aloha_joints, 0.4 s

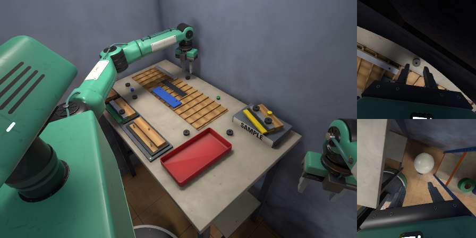R joints 109 34 -105 96 -76 85 15, 604 -151 120, 0 -1 -100, 70 -71 1, 61. L joints 87 67 -82 60 86 -93 29, 614 676 57, 0 0 -100, 59 -81 0, 38. Torso joints 550. Base. Camera 216 -269 652, 23 69 -68, 92 -39 -9
[1.513, 1.167, -1.440, 1.050, 1.509, -1.622, 0.513, 0.34, 1.895, 0.596, -1.827, 1.681, -1.318, 1.480, 0.264, 0.55, 0.550, 0.000, 0.000, 0.000]

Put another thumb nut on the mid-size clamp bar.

[1.479, 1.169, -1.439, 1.052, 1.513, -1.590, 0.512, 0.34, 1.895, 0.595, -1.827, 1.680, -1.318, 1.480, 0.264, 0.55, 0.550, 0.000, 0.000, 0.000]
